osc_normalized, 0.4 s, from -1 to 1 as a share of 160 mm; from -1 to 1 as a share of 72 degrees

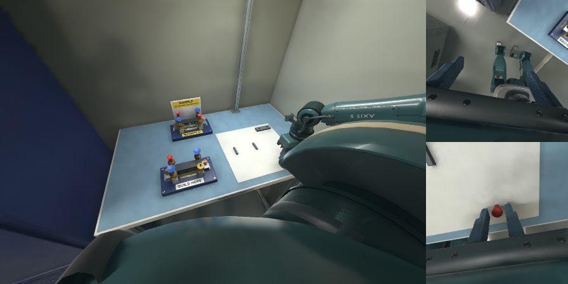R 226 -493 27, 0 0 -100, -29 -96 0, 28. L 300 217 337, 0 0 -100, 0 -100 0, 110. Base. Head -34 46. Camera 96 -46 480, 58 -40 -71, -57 -82 0

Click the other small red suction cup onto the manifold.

[0.000, 0.000, -0.058, 0.000, 0.000, 0.000, 0.49, 0.000, 0.000, 0.000, 0.000, 0.000, 0.000, -1.00, 0.000, 0.000, 0.000, 0.000, 0.000]
